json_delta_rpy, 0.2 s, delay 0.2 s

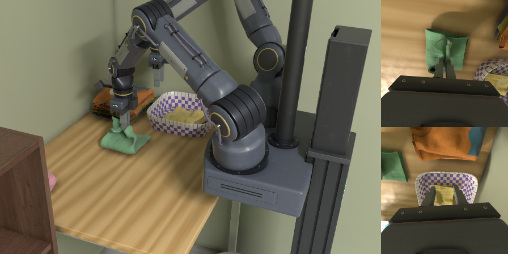R 509 -292 157, 0 0 -100, 16 -99 0, 44. L 520 -47 79, 0 -3 -100, 2 -100 3, 6. Base. Camera -210 1222 866, 32 -82 -48, -93 -38 3

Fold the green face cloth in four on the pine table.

{"left": {"position": {"x": 0.1, "y": -10.5, "z": -9.6}, "rotation": {"roll": 0.4, "pitch": -0.1, "yaw": 0.0}, "grip": 0.04}}
